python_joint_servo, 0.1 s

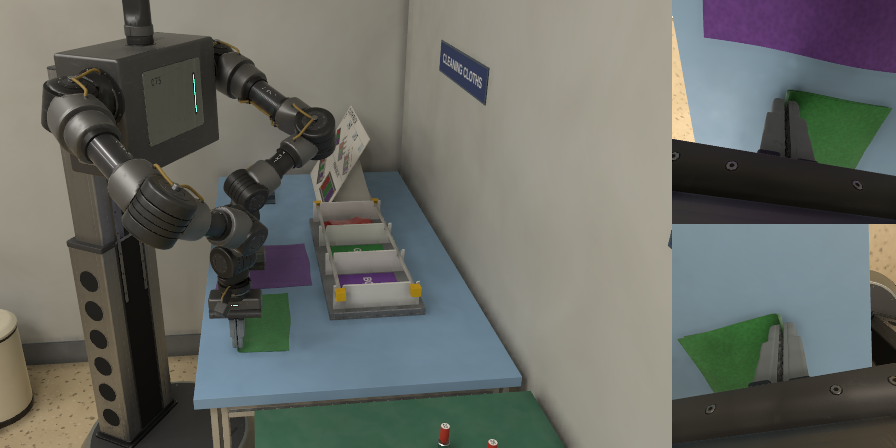R joints 74 29 -115 108 -62 -23 50, 401 -208 820, 0 0 -100, -90 -45 0, 2. L joints 72 -10 -120 102 -67 -22 138, 304 -18 821, 0 0 -100, 90 44 0, 2. Torso joints 837. Base. Camera 1083 -1252 1662, -36 84 -41, 92 40 1
right.servo_j([1.285, 0.501, -2.012, 1.883, -1.084, -0.410, 0.875])
right.gripper.move(0.002)
left.servo_j([1.262, -0.176, -2.090, 1.776, -1.175, -0.390, 2.413])
left.gripper.move(0.002)
torso.move(0.837)
base.move(0.000, 0.000, 0.000)

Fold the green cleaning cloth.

right.servo_j([1.285, 0.501, -2.012, 1.882, -1.083, -0.409, 0.873])
right.gripper.move(0.016)
left.servo_j([1.260, -0.176, -2.091, 1.772, -1.174, -0.390, 2.409])
left.gripper.move(0.016)
